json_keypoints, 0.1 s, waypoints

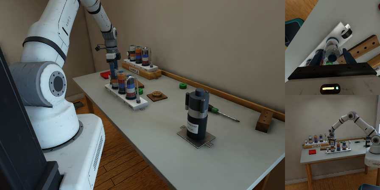R 665 -112 130, 0 0 -100, 99 -15 0, 68. Base. Camera -375 -269 465, 90 0 -44, -3 -100 -6
{"arm": {"points": [664.9, -111.9, 250.0, 621.5, -105.4, 130.0, 708.1, -118.5, 129.9]}, "base": [0.0, 0.0, 0.000]}

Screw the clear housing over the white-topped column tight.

{"arm": {"points": [664.7, -111.2, 250.7, 623.0, -125.1, 130.7, 706.1, -97.4, 130.6]}, "base": [0.2, 0.0, 0.000]}
